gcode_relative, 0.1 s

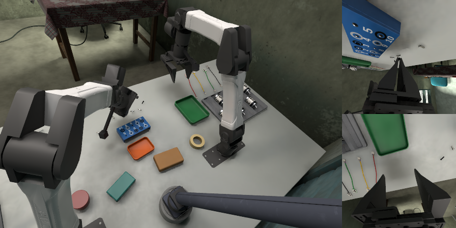R 399 -296 914, -7 2 -100, 6 100 2, 75. L 385 -17 838, 29 -54 -79, 90 43 4, 5. Camera -52 176 1440, 44 -46 -77, -56 -81 16

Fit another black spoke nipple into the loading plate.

T2 G91 G1 X-0.7 Y-0.6 Z1.5 A-0.4 B0.7 C0.7 S3.9
